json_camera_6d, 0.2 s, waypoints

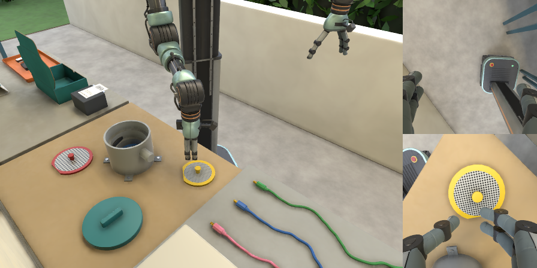R -32 61 970, 1 77 63, -3 63 -77, 28, tips 0 -23 145, 12 22 147, -12 22 147. L 482 -311 1083, 0 77 63, -95 19 -23, 126, tips 0 75 145, 12 -74 147, -12 -74 147. Base. Camera 752, -1 -78 -63
{"right": {"position": [-0.032, 0.061, 0.970], "rotation": [1.000, 0.012, -0.023, -0.025, 0.634, -0.773], "gripper": 0.028, "thumb": [0.000, -0.023, 0.145], "index": [0.012, 0.022, 0.147], "middle": [-0.012, 0.022, 0.147]}, "left": {"position": [0.482, -0.311, 1.083], "rotation": [0.299, 0.602, -0.740, -0.954, 0.191, -0.229], "gripper": 0.126, "thumb": [0.000, 0.075, 0.145], "index": [0.012, -0.074, 0.147], "middle": [-0.012, -0.074, 0.147]}, "base": [0.000, 0.000, 0.000]}

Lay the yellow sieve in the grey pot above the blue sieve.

{"right": {"position": [-0.015, 0.083, 0.973], "rotation": [0.993, -0.075, 0.086, 0.114, 0.630, -0.768], "gripper": 0.028, "thumb": [0.000, -0.023, 0.146], "index": [0.012, 0.021, 0.147], "middle": [-0.012, 0.021, 0.147]}, "left": {"position": [0.482, -0.312, 1.084], "rotation": [0.298, 0.602, -0.741, -0.954, 0.191, -0.229], "gripper": 0.126, "thumb": [0.000, 0.075, 0.145], "index": [0.012, -0.074, 0.147], "middle": [-0.012, -0.074, 0.147]}, "base": [0.000, 0.000, 0.000]}
